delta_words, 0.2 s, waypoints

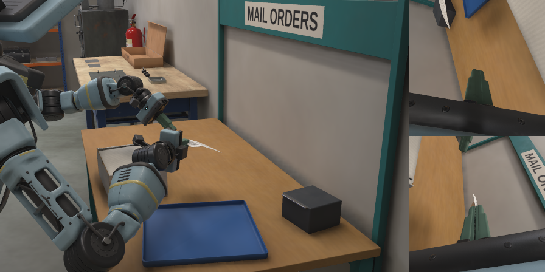R -61 430 1299, 37 10 92, 11 -99 7, 0. L -111 448 1501, 68 64 -34, -58 77 29, 0. Base. Camera 1421, 0 30 95, 100 1 0

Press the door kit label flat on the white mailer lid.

R left 39 down 1 away 39 ccw 1 close 1 L down 1 open 1 B500500500
